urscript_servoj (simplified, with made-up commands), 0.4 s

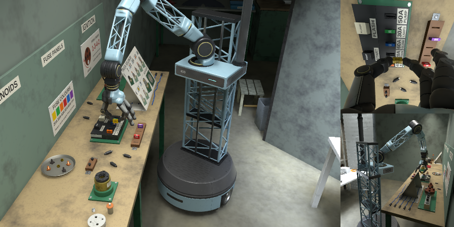R joints 45 47 43 106 -43 45 -97, 688 -147 105, 0 1 -100, -48 88 1, 22, tips 0 -23 175, 30 95 176, 0 23 178, -30 97 175. Torso joints 575. Camera 1707 895 1003, -71 -48 -52, -57 82 2
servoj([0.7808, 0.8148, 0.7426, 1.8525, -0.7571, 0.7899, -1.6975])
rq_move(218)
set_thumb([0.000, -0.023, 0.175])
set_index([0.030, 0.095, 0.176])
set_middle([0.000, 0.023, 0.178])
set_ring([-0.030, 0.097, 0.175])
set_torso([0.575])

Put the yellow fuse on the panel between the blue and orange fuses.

servoj([0.7743, 0.8599, 0.7173, 1.8001, -0.7739, 0.7897, -1.7214])
rq_move(242)
set_thumb([0.000, -0.002, 0.167])
set_index([0.030, 0.094, 0.177])
set_middle([0.000, -0.011, 0.162])
set_ring([-0.030, 0.095, 0.176])
